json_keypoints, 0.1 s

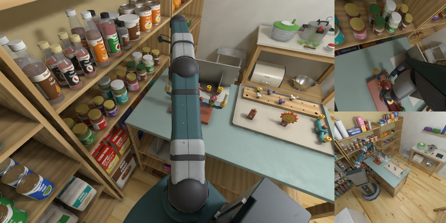R 549 -386 271, -44 36 -82, 64 -52 -57, 21, tips 15 22 125, 15 72 126, 6 44 74. Base. Head -40 49. Camera 0 122 776, 50 -43 -75, -64 -76 0
{"arm": {"points": [602.0, -429.2, 370.1, 536.1, -375.5, 283.0, 562.0, -396.6, 259.8], "thumb": [15.0, 22.3, 124.8], "index": [15.2, 72.0, 125.7], "middle": [6.4, 43.8, 74.4]}, "base": [0.0, 0.0, 0.000], "head": [-0.700, 0.850]}

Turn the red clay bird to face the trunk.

{"arm": {"points": [605.9, -429.2, 367.8, 536.3, -375.3, 283.8, 562.3, -395.3, 259.4], "thumb": [14.9, 21.5, 124.8], "index": [14.4, 72.2, 126.0], "middle": [6.4, 43.9, 74.6]}}
